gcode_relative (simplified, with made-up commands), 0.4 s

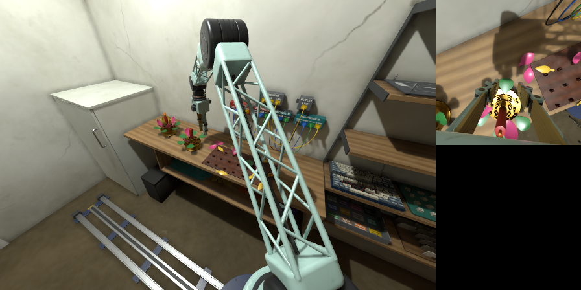R 981 -33 123, 2 -5 -100, -98 -18 -1, 56. Base. Head -20 37. Camera 62 181 682, 75 -27 -60, -34 -94 0

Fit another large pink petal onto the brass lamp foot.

G91 G1 X-65.5 Y-39.1 Z14.2 A0.5 B0.5 C4.1 S56.4
